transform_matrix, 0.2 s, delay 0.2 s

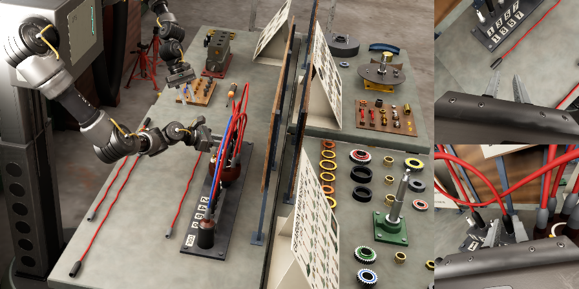R 611 109 120, 88 41 -26, 42 -91 0, 26. L 419 329 142, 45 -31 -84, -81 -54 -24, 28. Base. Camera 810 -1589 1219, -11 83 -55, 98 18 7
right matrix: 0.236 0.420 0.876 0.611 0.109 -0.908 0.405 0.109 0.966 0.000 -0.260 0.120; gripper: 0.026
left matrix: 0.376 -0.807 0.455 0.419 -0.784 -0.539 -0.308 0.329 0.494 -0.241 -0.835 0.142; gripper: 0.028
base: 0.000 0.000 0.000

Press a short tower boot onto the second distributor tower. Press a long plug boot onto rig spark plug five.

right matrix: 0.280 0.465 0.840 0.528 0.209 -0.883 0.420 0.054 0.937 0.058 -0.344 0.133
left matrix: 0.317 -0.894 0.316 0.445 -0.905 -0.385 -0.182 0.317 0.284 -0.229 -0.931 0.130
